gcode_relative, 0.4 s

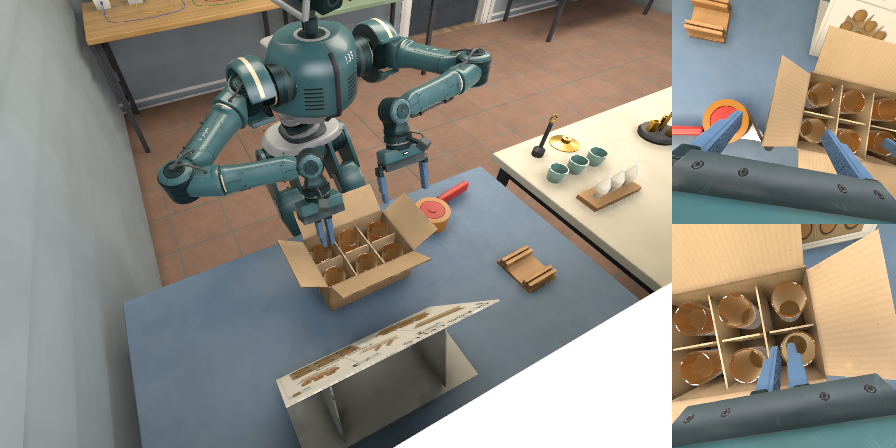R 440 -231 134, 38 -6 -92, -10 -99 3, 11. L 464 1 199, 42 -6 -91, -14 -99 0, 110. Base. Camera 983 -549 891, -57 36 -74, 56 83 -2

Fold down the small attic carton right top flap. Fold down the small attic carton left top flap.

T1 G91 G1 X9.6 Y-30.7 Z18.8 A1.9 B-3.6 C15.1 S0.0
